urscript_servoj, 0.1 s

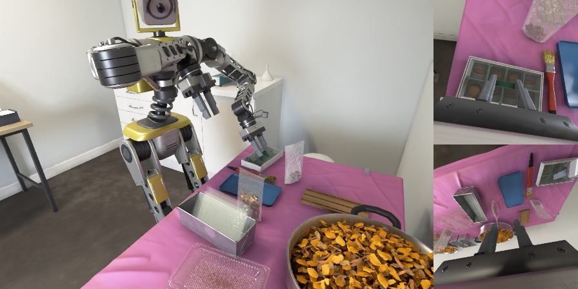R joints 94 24 -87 140 67 -99 -73, 322 -46 279, 50 6 -86, -13 99 0, 35. L joints 10 59 -57 129 4 -67 72, 353 226 44, 58 0 -81, 1 -100 0, 39. Torso joints 422. Base. Camera 845 -591 520, -62 67 -42, 74 67 -4
servoj([1.6403, 0.4229, -1.5208, 2.4489, 1.1681, -1.7356, -1.2828]) # right
rq_move(174) # right
servoj([0.1818, 1.0354, -0.9935, 2.2502, 0.0772, -1.1633, 1.2648]) # left
rq_move(165) # left
set_torso([0.422])
set_base([0.000, 0.000, 0.0000])

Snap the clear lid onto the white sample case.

servoj([1.6412, 0.4229, -1.5186, 2.4385, 1.1724, -1.7321, -1.2929]) # right
servoj([0.1818, 1.0109, -1.0028, 2.1928, 0.0736, -1.1334, 1.2571]) # left
rq_move(255) # left
set_torso([0.421])
set_base([0.000, 0.000, -0.0005])
